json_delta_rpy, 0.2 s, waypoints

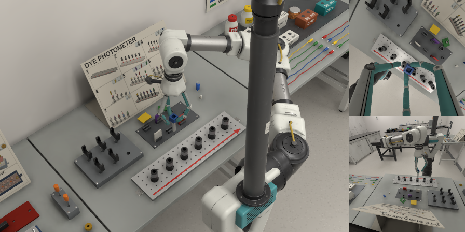R 480 -129 206, 0 2 -100, 16 -99 -2, 29, tips 0 -26 199, 17 8 199, -16 7 199. Base. Camera -328 556 1406, 51 -43 -75, -65 -76 0

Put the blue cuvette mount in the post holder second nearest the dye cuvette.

{"arm": {"position": {"x": -21.7, "y": -72.0, "z": 0.8}, "rotation": {"roll": -0.3, "pitch": 0.4, "yaw": -3.5}, "grip": 0.08, "thumb": {"thumb_x": 0.0, "thumb_y": -0.2, "thumb_z": 0.0}, "index": {"index_x": -7.8, "index_y": -1.3, "index_z": -2.0}, "middle": {"middle_x": 7.9, "middle_y": -1.6, "middle_z": -1.9}}, "base": {"forward": 0.0, "left": 0.1, "turn_left": 0.0}}
